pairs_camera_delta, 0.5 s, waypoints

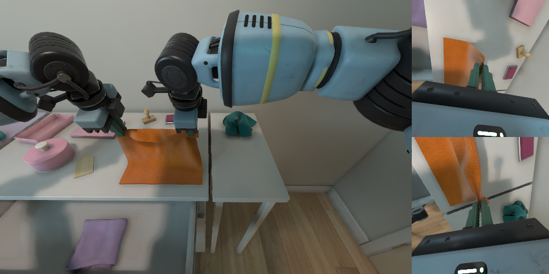R -43 -19 434, -1 50 87, 1 -87 50, 7. L -244 -19 432, -1 50 86, 0 -86 50, 8. Base. Head 0 42. Camera 1244, 0 -74 -67

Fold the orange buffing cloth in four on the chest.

R: position x=+0 y=-2 z=+52 rotation rx=+4.0 ry=+0.0 rz=+0.0 grip=+1 | L: position x=+0 y=-2 z=+52 rotation rx=+4.4 ry=+0.0 rz=+0.0 grip=+1 | base forward=+0 left=+0 turn_left=+0.0 | head pan=-0.3 tilt=+0.4
